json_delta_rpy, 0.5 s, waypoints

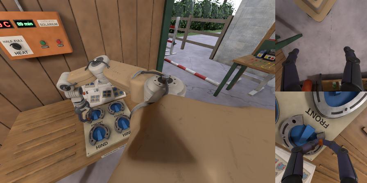R 469 -389 53, 0 0 -100, 21 98 0, 6, tips 0 -13 144, 0 10 143. L 306 314 97, 0 0 -100, -63 77 0, 126, tips 0 74 147, 0 -73 147. Base. Head -75 39. Camera 39 -82 618, 20 -75 -63, -97 -26 0

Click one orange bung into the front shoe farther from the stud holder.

{"right": {"position": {"x": -2.4, "y": 1.4, "z": -14.0}, "rotation": {"roll": -0.3, "pitch": 0.0, "yaw": -0.3}, "grip": 0.00, "thumb": {"thumb_x": 0.0, "thumb_y": 36.0, "thumb_z": -24.5}, "index": {"index_x": 0.0, "index_y": -45.7, "index_z": -37.6}}, "left": {"rotation": {"roll": 0.1, "pitch": -0.1, "yaw": -0.5}, "thumb": {"thumb_x": 0.0, "thumb_y": -0.1, "thumb_z": 0.0}, "index": {"index_x": 0.0, "index_y": 0.4, "index_z": 0.9}}, "base": {"forward": 0.1, "left": 1.0, "turn_left": 0.0}, "head": {"pan": 0.1, "tilt": 0.1}}
